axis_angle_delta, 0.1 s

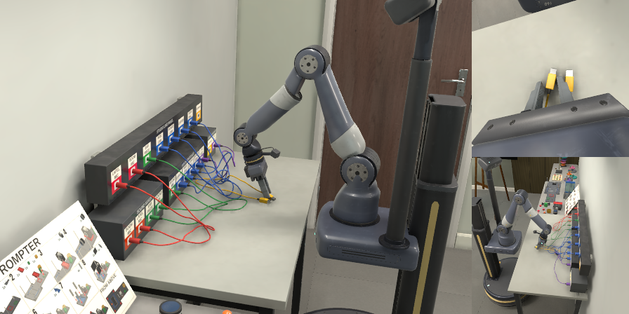R 365 -56 22, -37 -3 -93, -9 100 0, 29. Base. Camera 92 1609 758, 21 -92 -34, -97 -24 3

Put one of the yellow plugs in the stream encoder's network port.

position: 0.0 -0.1 -0.4; rotation: -0.39 -0.86 0.33 0.1
base: 0.0 0.0 0.0
